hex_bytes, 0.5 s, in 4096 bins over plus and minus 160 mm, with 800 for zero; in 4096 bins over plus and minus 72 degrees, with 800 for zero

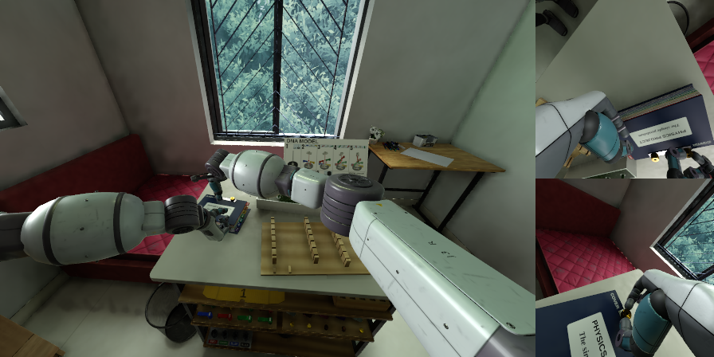R -235 519 671, 2 100 0, -43 1 90, 8, tips 24 38 132, 26 79 135, 9 54 84. L -168 496 523, 25 25 94, -19 -94 30, 0, tips 22 -43 153, 24 -73 155, 9 -54 93. Base. Head 0 32. Camera 573, 0 53 85, 100 0 0

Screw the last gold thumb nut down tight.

7FF8087FC7FC7FF754FFF82C91E7798356F27748007FA83A800800800800800800EE9800800800800800800800800800800800800800800
